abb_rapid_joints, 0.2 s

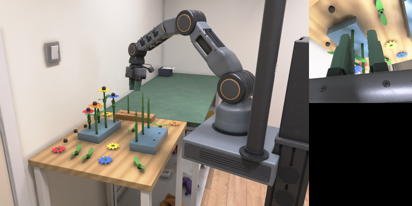R joints 10 39 81 9 61 81, 587 -65 199, 1 13 -99, -100 8 0, 22. Torso joints 534. Base. Camera -198 960 544, 52 -80 -31, -84 -55 1
MoveAbsJ [9.7,38.6,81.1,8.7,61.5,80.7], vmax, fine, tool0;
g_MoveTo 21.8;
Set_torso [534.0];
Set_base [0.0,0.0,0.0];

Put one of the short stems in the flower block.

MoveAbsJ [10.8,50.4,64.1,5.6,66.1,81.6], vmax, fine, tool0;
